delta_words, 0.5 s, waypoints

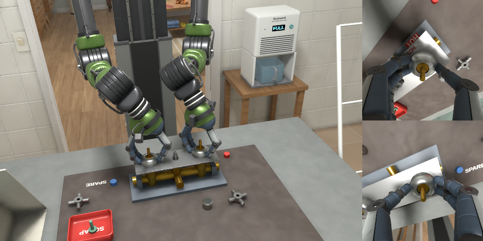R -113 575 763, -1 100 0, -100 -1 7, 42, tips 0 -30 145, 12 29 146, -12 29 146. L 31 577 794, -1 100 1, 81 1 -59, 41, tips 0 30 145, 12 -29 146, -12 -28 146. Base. Camera 693, -2 51 86, 100 4 0

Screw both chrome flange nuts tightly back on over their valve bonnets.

R up 1 away 1 tipnear 1 cw 47 tipright 1 close 15t500510498i500492498m500492499 L right 1 tipnear 1 cw 47 close 15t500490498i500508498m500507499 B500500499
